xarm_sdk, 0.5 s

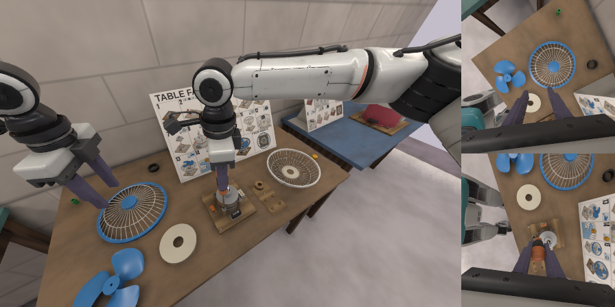R 413 11 222, 0 0 -100, 99 11 0, 29. L 380 300 229, 0 0 -100, 100 8 0, 50. Base. Camera 153 -3 566, 73 -3 -68, -4 -100 0
right.set_servo_cartesian([413.4, 10.7, 222.4, 179.8, 0.3, 96.4])
right.set_gripper_position(190)
left.set_servo_cartesian([380.3, 299.6, 228.7, -179.9, 0.3, 94.8])
left.set_gripper_position(334)
base.move(0.0, 0.0, 0.0)

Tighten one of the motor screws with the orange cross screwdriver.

right.set_servo_cartesian([413.0, 9.6, 226.8, 180.0, 0.1, 140.0])
right.set_gripper_position(0)
left.set_servo_cartesian([380.2, 299.6, 228.9, -179.9, 0.2, 94.8])
